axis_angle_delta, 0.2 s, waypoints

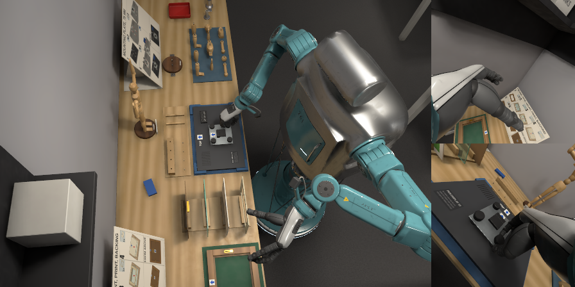R 287 -287 54, -3 1 -100, 100 -9 -3, 15, tips 15 26 124, 15 68 125, 7 44 70. L 510 310 608, 79 -37 -49, -37 -92 11, 96, tips 15 12 123, 21 -106 124, 4 -106 125. Base. Camera 705 472 1591, -19 -40 -90, -92 38 3

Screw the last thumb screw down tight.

right position: 0.0 0.0 0.0; gripper: 1.0; thumb: -1.5 0.5 0.0; index: 1.5 -0.5 0.0; middle: 0.0 0.0 0.0
left position: 0.0 0.0 0.0; rotation: 0.01 0.95 0.33 0.1
base: 0.0 0.0 0.0
